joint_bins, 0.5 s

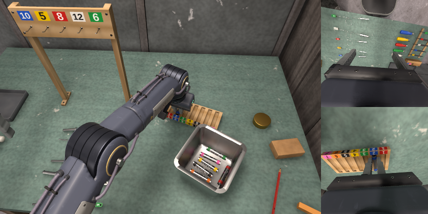R joints 20 69 -25 27 8 62 -7, 681 -510 832, 24 -10 -97, 38 92 0, 13. L joints -38 36 0 79 -16 77 43, 445 -28 1045, 0 0 -100, 0 100 0, 110. Torso joints 491. Camera 162 -481 1507, 62 5 -79, 3 -100 -3

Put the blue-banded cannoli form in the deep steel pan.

125 119 128 123 126 142 129 24 128 128 128 128 128 128 128 255 128
